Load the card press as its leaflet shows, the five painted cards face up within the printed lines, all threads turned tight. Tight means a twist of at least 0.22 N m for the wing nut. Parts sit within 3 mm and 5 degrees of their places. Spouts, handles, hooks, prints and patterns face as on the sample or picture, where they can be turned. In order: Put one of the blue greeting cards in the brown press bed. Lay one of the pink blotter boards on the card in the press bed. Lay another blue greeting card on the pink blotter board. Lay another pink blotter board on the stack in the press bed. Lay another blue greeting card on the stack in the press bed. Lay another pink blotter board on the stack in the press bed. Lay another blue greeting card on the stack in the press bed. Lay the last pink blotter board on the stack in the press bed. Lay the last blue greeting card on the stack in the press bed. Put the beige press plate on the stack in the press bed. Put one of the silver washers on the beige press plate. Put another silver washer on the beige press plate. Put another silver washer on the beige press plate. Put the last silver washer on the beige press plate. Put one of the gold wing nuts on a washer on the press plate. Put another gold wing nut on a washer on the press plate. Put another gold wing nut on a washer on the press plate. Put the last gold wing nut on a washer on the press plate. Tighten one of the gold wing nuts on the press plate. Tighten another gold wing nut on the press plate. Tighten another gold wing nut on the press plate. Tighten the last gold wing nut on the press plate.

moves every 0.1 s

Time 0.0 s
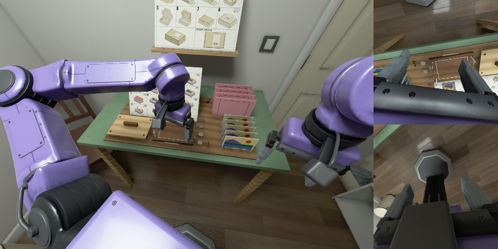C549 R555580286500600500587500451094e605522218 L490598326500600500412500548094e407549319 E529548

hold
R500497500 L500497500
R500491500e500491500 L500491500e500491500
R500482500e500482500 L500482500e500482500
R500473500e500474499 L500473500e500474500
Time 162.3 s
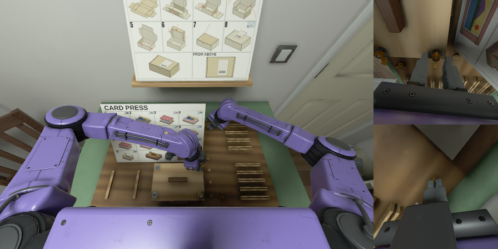C558 R533670355478596518426472561003e605602289 L515656296530595494517500599030e416587306 E500557

R499478482497502499500 L498491500501500500504
R499475464494503498500e514489493 L490486500501500501500e490492498
R500475448491503498500e517488489 L477482501500499502500e479488495
R499475435488501497500e519487488 L457485504499497504500e463486486
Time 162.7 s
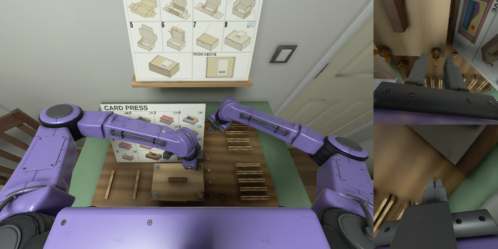C558 R533663345480597513427476564003e609598287 L512652297530595495516500599034e413584306 E500557

R496476429486499497500e516486490 L439490506498496506500e449485478
R487477428485497495500e507488499 L425495507497495507500e440485467
R477478431486495494500e495491509 L419497508495495507500e438486459
R463480439488492493500e479494524 L416498509494496508500e441487453
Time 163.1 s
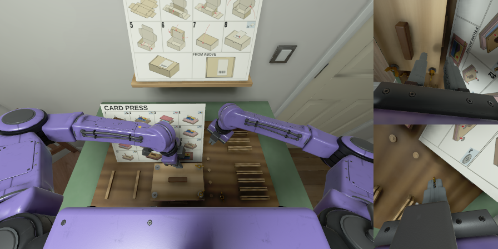C558 R529655322484599499425489565003e613594286 L490650299524597494511503599034e395579296 E500557

R452482449491490493500e462497535 L416498509493496508500e447488448
R442487460494489492500e448498542 L416499509493496509500e452490447
R436490469497489493500e436498543 L416498509495496509500e459491444
R432494476500489494500e429498539 L415498508498497509500e464493441
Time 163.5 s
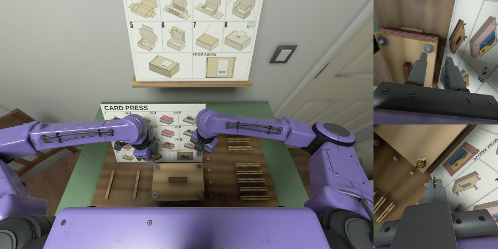C558 R512650308494599489418501557003e598593298 L463649302516598488506511599034e378576278 E500557

R431497479503489495500e425498532 L415497506501497509500e469495438
R429499481505488496500e422500524 L417496504505497510500
R428500481507488498500e422500516 L422496502508497510500
R429500482507488500500e425502508 L437496501509497509500
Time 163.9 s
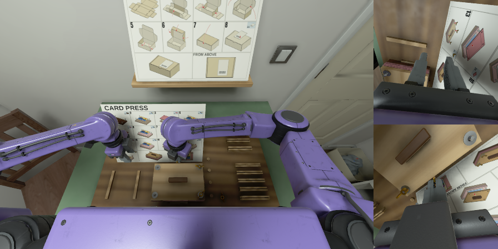C558 R489650301501600493411504545003e572593307 L436648304506600493502507600034e368575257 E500557

R433502483507488501500e432503501 L454497500508498507500
R447505487505491502500e447507496 L473498500
R462508491503493502500
R479510496502496502500
